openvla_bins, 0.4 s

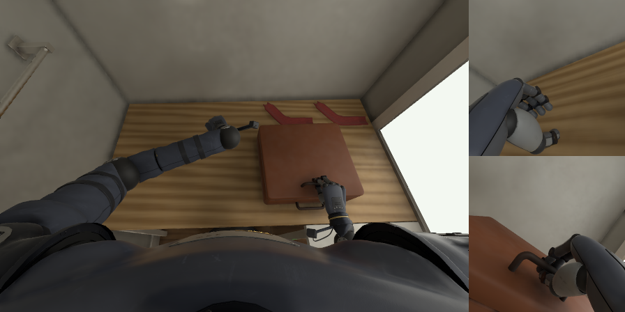R 319 104 678, -3 -32 95, -2 -95 -32, 0, tips 17 48 122, 25 56 126, 6 49 123, -10 43 56, -22 42 51. L -56 -100 748, -5 28 96, 40 88 -24, 31, tips 14 -24 124, 21 -70 125, 4 -70 125, -12 -70 121, -28 -72 110. Base. Head 0 63. Camera 1588, 0 -45 -89

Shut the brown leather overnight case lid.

128 126 124 128 128 128 6 128 118 131 129 136 129 128 136 130 128 128 129 128 128 128 128 128 128 128 128 128 82 128 128 128 128 128 128 128 128 128 128 128 128 128 128 128 128 128 128 128 128
